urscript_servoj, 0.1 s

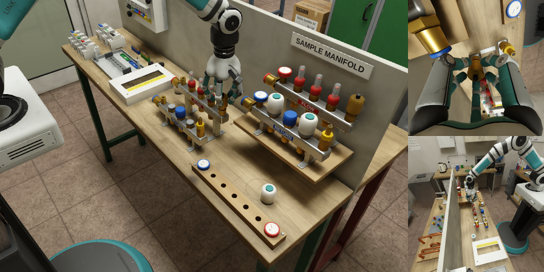R joints 13 40 90 0 49 -121, 635 -135 184, 0 0 -100, -30 95 0, 40, tips 0 -28 147, 27 -9 146, 16 23 147, -16 23 146, -27 -8 147. Torso joints 842. Base. Camera 93 -744 768, 45 59 -68, 78 -62 -2
servoj([0.2338, 0.7056, 1.5782, 0.0042, 0.8599, -2.1153])
rq_move(190)
set_thumb([0.000, -0.028, 0.147])
set_index([0.027, -0.009, 0.146])
set_middle([0.016, 0.023, 0.147])
set_ring([-0.016, 0.023, 0.146])
set_little([-0.027, -0.008, 0.147])
set_torso([0.842])
set_base([0.000, 0.000, 0.0000])

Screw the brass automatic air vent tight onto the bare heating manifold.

servoj([0.2339, 0.7025, 1.5828, 0.0020, 0.8547, -2.5805])
rq_move(191)
set_middle([0.016, 0.022, 0.147])
set_ring([-0.016, 0.023, 0.147])
set_little([-0.027, -0.009, 0.146])
